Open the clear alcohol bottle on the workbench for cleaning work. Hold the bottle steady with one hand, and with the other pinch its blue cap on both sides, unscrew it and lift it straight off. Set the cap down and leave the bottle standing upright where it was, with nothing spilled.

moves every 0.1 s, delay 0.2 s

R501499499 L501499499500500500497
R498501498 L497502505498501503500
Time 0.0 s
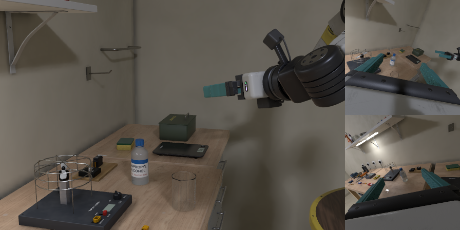C511 R567546597406515471472511595110e648476555 L531525461460520589591496542110e632468420

R494505496 L491505514494503508492
R488509494501499500500 L484508524490505513500
R483511493501499500497 L477511531487506517489
R480514491501499499500 L474514537485508520500
R478515490501498499500 L472515539483510523493
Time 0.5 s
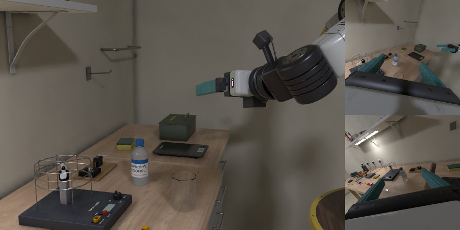C511 R562549596406516470472510595107e646477556 L525528470461524589592514536095e628468420

R477515490501498500500 L472515539482511524500
R477516490502499500500 L473515539483511523494
R477515489502499499500 L474515538483512523500
R478516489501499499497 L475515536483513524493
R478516490501499500500 L476514534484514524500
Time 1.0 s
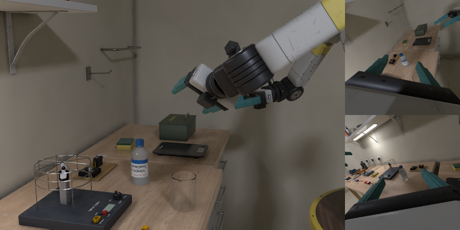C511 R549558590407517468469509595107e640480561 L509537492467537587580559506082e611470423

R477516490502498500495 L478514533484514523494
R477515489502498499500 L479514532484515522500
R478515489501499499500 L479514530485516522493
R477515489501499499500 L480513529486517522500
R477515489502498499500 L482513527486517521500
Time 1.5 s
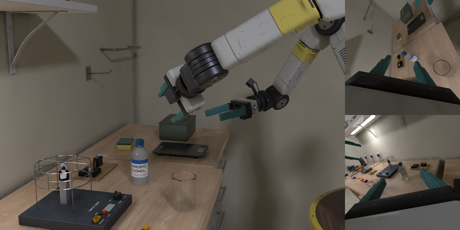C511 R535567585408519465466507594102e633485566 L496545512472549582542583464062e594475431

R478515489 L483513526486518521500
R478515488501499500497 L484513525486519521500
R477515488502498500497 L485513523487519520500
R477515488 L487512522488520520497
R477515489501499499500 L488512521488521520500
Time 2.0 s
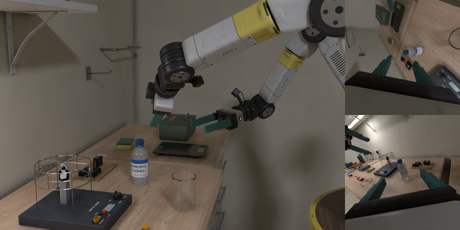C511 R522577579410521463463505593102e624490570 L486553527478561576490576436062e579482441

R477515488502498499500 L489511520488521519500
R478515488502498499500 L489511518488522518500
R478515488502498500500 L490512517489523518500
R478515488 L492512515490523518500
R477514487501498499500 L493511514490523517500
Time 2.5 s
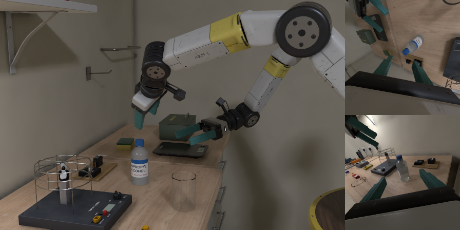C511 R508586574411523460460502591099e614497572 L479561539485571569438548438059e568492453

R477514487502498499500 L494510513490524517500
R477515487502498499500 L495511512490525516500
R480514488 L496510510492524514500
R482511489501499500500 L498508508493521512500
R486508492 L498509506495515509500
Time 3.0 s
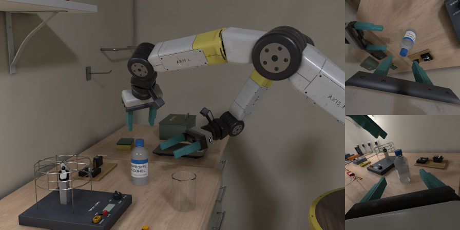C511 R495595567413526457456501590099e603506573 L475567547491579560405512470059e559505463

R490506493 L499511508498508505500
R494503495 L499508506
L500502503
R501499499
hold
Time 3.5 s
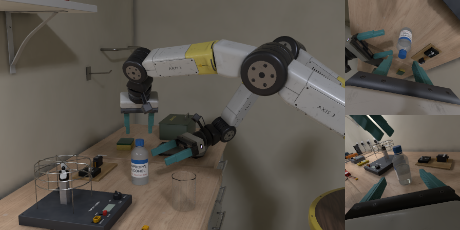C511 R489599564414526457455500589099e598511573 L473572552494582557401500489059e555514469

L502499498500500500500
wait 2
R502498498 L503499497
hold
L502498498
hold
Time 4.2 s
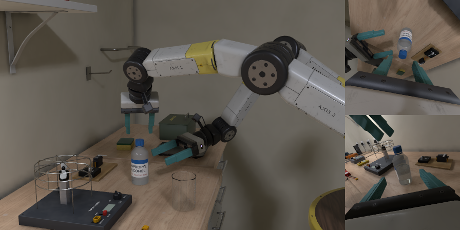C511 R489598564413526457456500590099e598511573 L474572551494582557401500489059e555514469

hold
R491502494 L501504502
R480506489500500500496 L501510506500500500497
R472508485 L500515510
R470509484 L500515511
R472508485 L501514510
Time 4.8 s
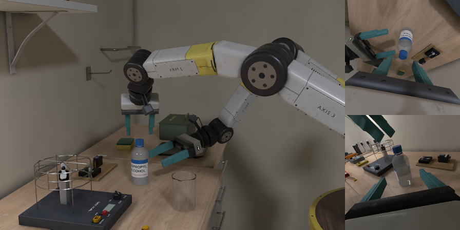C511 R484600562414526457455500589099e595513572 L474574553494582557401500489059e555515470

R477506487500501500496 L501512508500500500496
R484504490 L501508505
R490503493501500500496 L501505502500500501496
R495500496 L501501500
R499499498500500500496
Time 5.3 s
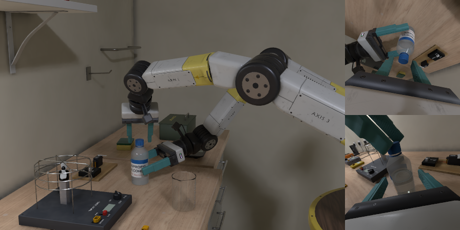C511 R470605555413526457456501590091e586521569 L473582559494582556401500489052e553521474

L501499499
R501499499500501501496
hold
R501499499500500500496
hold
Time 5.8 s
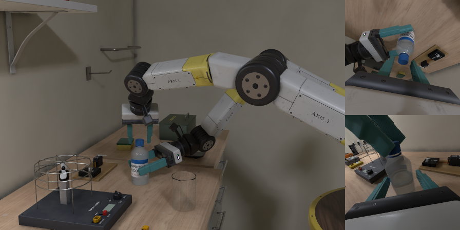C511 R468605554413526457456500590079e585521569 L473583559493582556401500489048e553521474

R501499499500500500496
hold
R501499499500500500496
hold
R501499499501500500496
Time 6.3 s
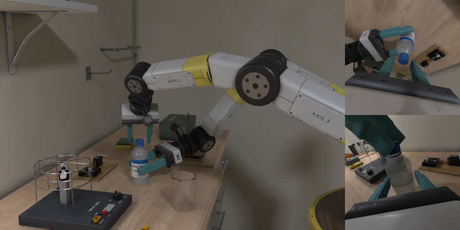C511 R468605554413526457456500590071e585522569 L473583559493582556401500489048e553521474

hold
R501499498500500500496
hold
R501499499500500500496
hold
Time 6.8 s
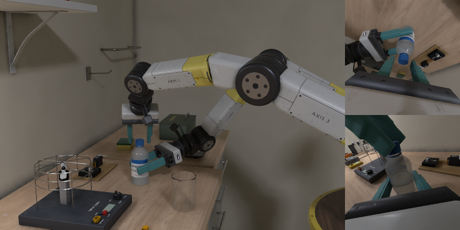C511 R469605554413526458456500590059e585521569 L473583559493582556401500489048e553521474

R501499499500500500496
hold
R501499499500500500496
hold
R501499499500500500505
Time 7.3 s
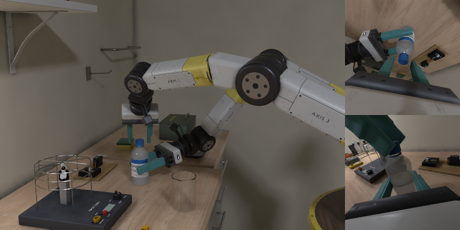C511 R469605554413526457456500590055e585521569 L473583559493582556401500489048e553521474

hold
hold
L501499498501500500488
hold
hold
hold
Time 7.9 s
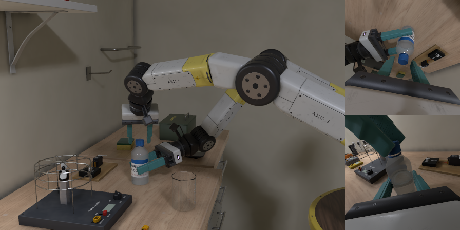C511 R469605554413526457456500590055e585521569 L473583559493582557401500489048e553521474

hold
hold
L501500499500500500464
hold
hold
hold
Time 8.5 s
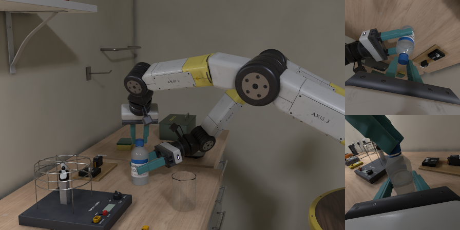C511 R468605554413526457456500590055e585521569 L473583559494582557401500489026e553521474

L501500499500497500500
L501500499500491500500
L500500499500484500500
L500500498500478500500
L499500498500474500500
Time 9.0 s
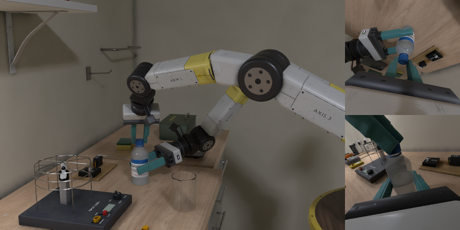C511 R469605554414526456455500589055e585522569 L473583559489582556402500481026e554518474

L499500498500473500500e524482520
L499500498500473499500
R501499499 L499500497500473499500
L500500497500474500500
L500500497500474500500
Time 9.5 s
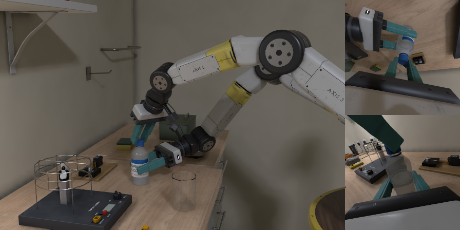C511 R469605554413525457456500590055e585522569 L472582559464582544423500436026e567505480

L500500497500474500500
L500500497500474500500
L500500497500474500500
L500500496500474500500
L500500496500474500500
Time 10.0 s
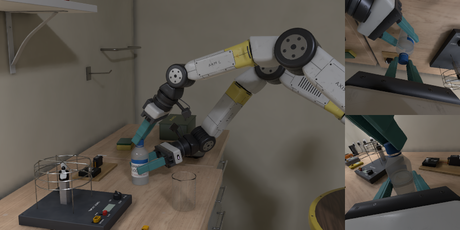C511 R469605554413525457456500590055e585522569 L471582558447582521463500407026e581506497

L500500496500474500500
L501500497500476500500
L501500497500481500500
L501500497500488500500
L501500498500494500500
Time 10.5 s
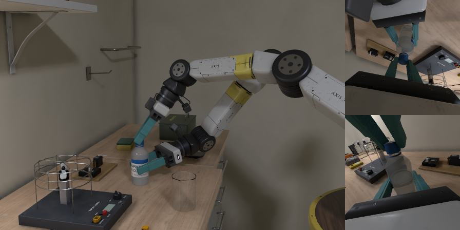C511 R469605554413526457456501590055e585521569 L471582557443582494510500401026e584521511

hold
L501500498
hold
L501500498501501500517
hold
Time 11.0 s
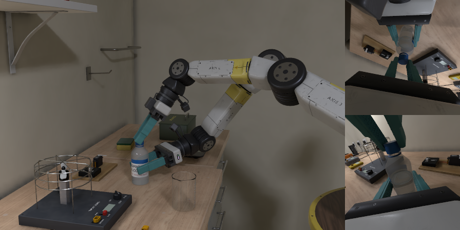C511 R469605554413526457456501590055e585521569 L471582556444582489519499402026e581527512

L501500498500500500500
hold
hold
hold
L501498499500505500500
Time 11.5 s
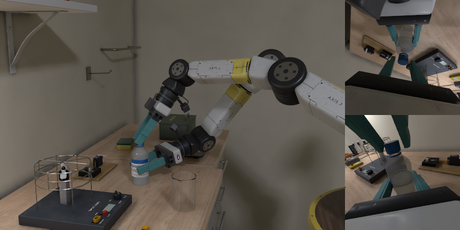C511 R469605555413526457456500590055e585521569 L471583556444582489518500402043e581527512

L501499500500513500500
L501499500500522500500
L502499501501529500500
L502499501501533500500
L502499501500534500500
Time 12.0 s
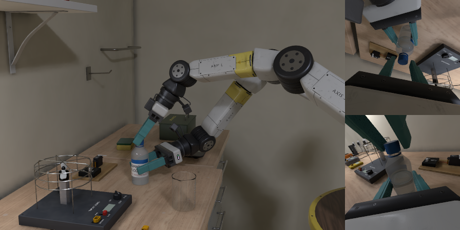C511 R469605555413526457456500590055e585521569 L471583557443582504493499400043e584519509

L502499501500534500500
L503498502500534500500e470491460
L503498501501535500500e466500461
L503499501501535499500e463510463
L503498500500535499500
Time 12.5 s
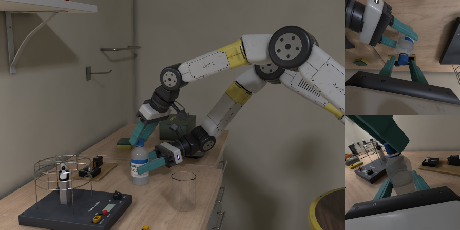C511 R469605554413526457456500590055e585521569 L472583559457582537434499425043e575504489

L504499500500535500500
L503500499501531500500
L502499498501525499500
L503499498500517499460
L503500499500508500460
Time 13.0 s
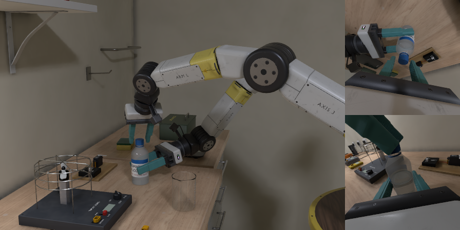C511 R469605554413526457456500590055e585521569 L473582559487582556402500478043e558514475

L502500499501502500460
L502500499501500500465
hold
L501500499
L501500499500497500500
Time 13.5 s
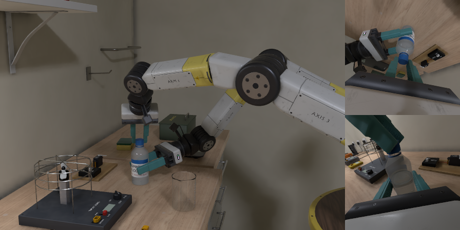C511 R469605554413526458456500590055e585521569 L473582559494582557401500489026e553521474

L501500498500491500500
L500500498500485500500
R501499499500500500500 L500500498500479500500
L499500498500475500500
L499500498500474500500
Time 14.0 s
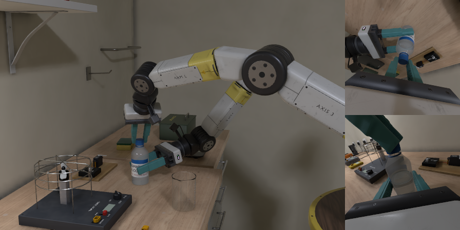C511 R469605554413526457456500590055e585522569 L473582559484582555404500472026e557515474

L499500497500474500500
L499500497500473500500
L499500497500474500500
L500500497500474500500
L500500496500474500500
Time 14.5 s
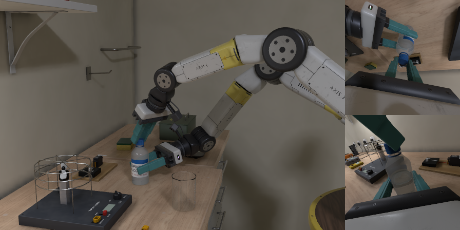C511 R469605554413525457456500590055e585522569 L472582559459582540430500429026e570504483

L500500496500474500500
L500500496500474500500
L500500496500474500500
L500500496500473500500
L501500497500473500500
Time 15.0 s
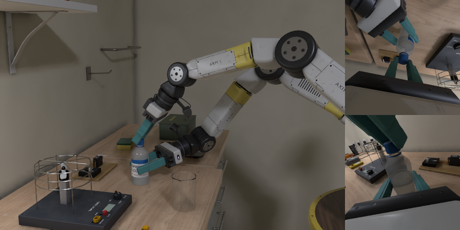C511 R469605554413525457456500590055e585522569 L471582557445582516472500404026e583508500

L501500497500476501500
L501500497500481501500
L501500497500488500500
L501500498500495500500
hold
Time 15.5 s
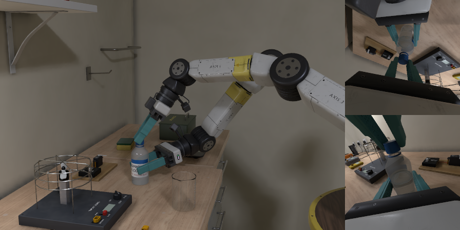C511 R469605554413526457456500590055e585522569 L471582556444582491515500401026e582524511

hold
L501500499500500500517
hold
hold
hold
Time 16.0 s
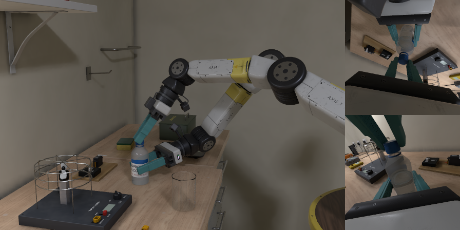C511 R469605554413526457456501590055e585522569 L471582556444582490518500402026e581526511

L502499498
hold
L501498498500501501500
L500499499500509501500
L501499500500518500500e509479495
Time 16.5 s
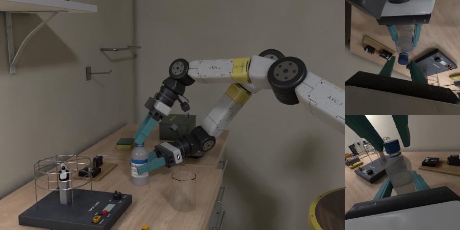C511 R469605555413526457456500590055e585521569 L471582556444582490518500402043e581526511

L502498500500526500500e506471486
L502499501501531500500e497467475
L501499501501533500500
L502499501500534500500
L503499501500535500500
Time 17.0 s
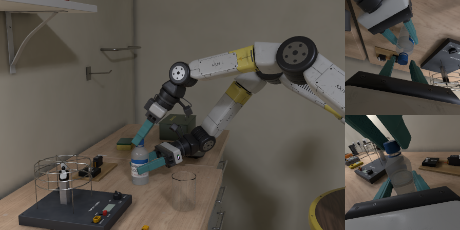C511 R469605554413526457456500590055e585522569 L471583557445582515474500403043e585512505

L503498501500535499500
L503498501500535499500
L503499501501535500500
L503498500501534500500
L503498499500533499500
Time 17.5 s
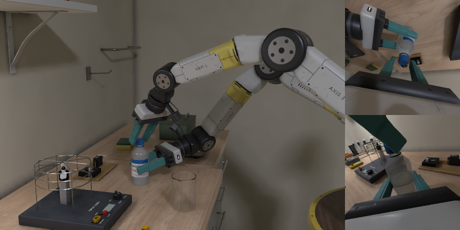C511 R469605554413526457456500590055e585521569 L472582559465582545420499440043e570505483

L503500499500529499500
L503500498501522500460
L503500498501512500460
L502500498500504500460
hold
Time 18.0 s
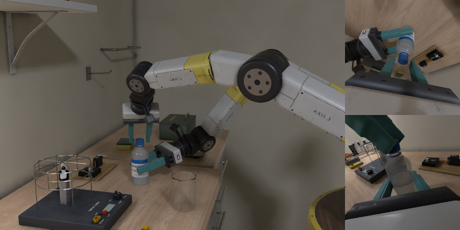C511 R469605554413526457456500590055e585521569 L473582559492582557401499487043e554519474

L501499499500500500467
hold
L501499499500499500500
L501499499500494500500
L500499499501488500500
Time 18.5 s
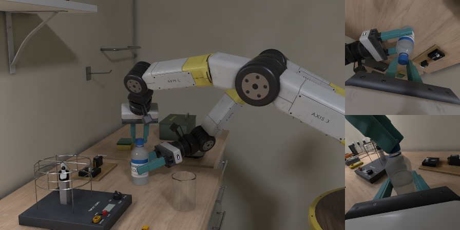C511 R469605554413526457456500590055e585521569 L473582559494582556401500489026e553521474

L500499499501481500500
L499499498500476500500
L499499498500475500500e523480516
L499499497500474500500
L499499497500474500500
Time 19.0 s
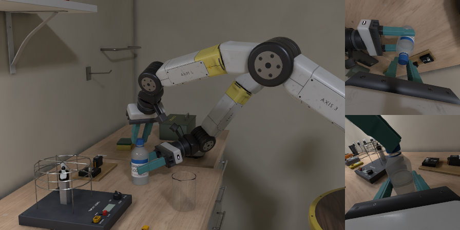C511 R469605555413525457456500590055e585522569 L472582559476582551409500458026e560510475

L499499497500474500500
L499499497500474500500
L500499497500474501500
L500499497501474501500
L500499497501474500500
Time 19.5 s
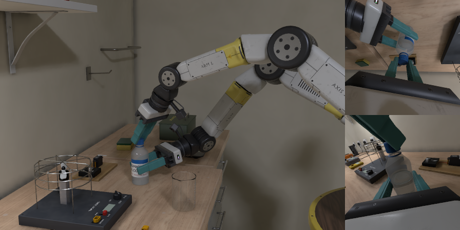C511 R469605554413525457456500590055e585522569 L471582558454583533441500419026e575504488

L500499496500474500500
L500498497500474501500
L500497497500474501500
L500496496500475501500
L501496497500478501500
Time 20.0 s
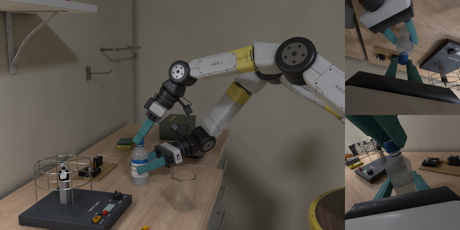C511 R469605554413525457456500590055e585522569 L471582557444583507488500401026e584513505

R501499498 L502498497500483500500
L502500497500491500500
hold
hold
L501499499
